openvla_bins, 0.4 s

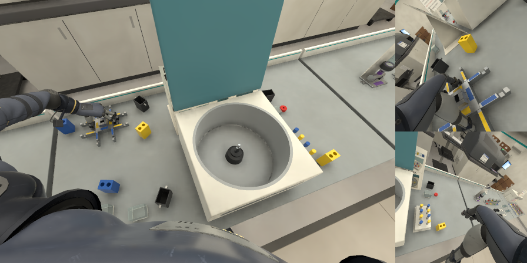R 478 20 353, 0 53 85, 35 -80 50, 96, tips 15 -12 123, 21 106 124, 4 106 125, -13 107 122, -28 104 102. L -436 -34 788, 0 52 85, -94 29 -18, 95, tips 15 8 124, 23 -102 126, 6 -102 125, -10 -40 66, -21 -39 59. Base. Camera 668, 0 -53 -85

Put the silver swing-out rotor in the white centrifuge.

128 128 128 128 128 128 255 128 128 128 128 128 128 128 128 128 128 128 128 128 128 128 128 130 132 128 128 128 253 128 128 128 128 128 128 128 128 128 128 128 128 128 128 128 128 128 128
